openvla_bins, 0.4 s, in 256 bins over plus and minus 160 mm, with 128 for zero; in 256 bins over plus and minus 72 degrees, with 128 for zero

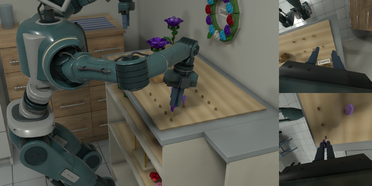R 126 36 1326, -17 90 40, 93 1 36, 9. L -66 -340 1861, 3 89 45, 19 -44 88, 41. Base. Camera 713, -2 -89 -45

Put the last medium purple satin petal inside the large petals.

125 69 129 128 128 128 15 128 128 128 128 128 128 95 128 128 128
